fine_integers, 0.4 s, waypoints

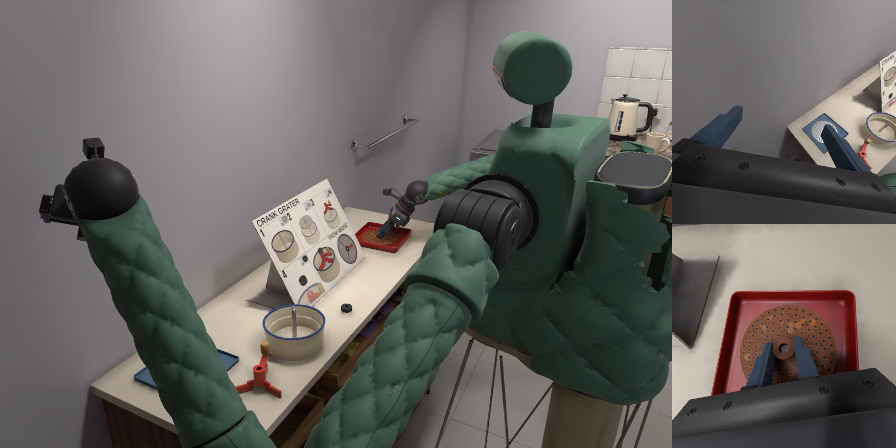R 690 -473 28, 55 26 -79, 42 -91 0, 27. L 568 670 497, 80 -31 -51, -53 -78 -35, 110. Camera -222 1087 834, 53 -75 -39, -81 -58 0
69047,-47299,2832,-27822,-6150,-9432,2713,56835,66953,49693,-25007,10435,-15442,11000

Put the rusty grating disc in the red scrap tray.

69039,-47292,2510,-27823,-6144,-9439,1361,56793,66980,49686,-24993,10434,-15454,11000
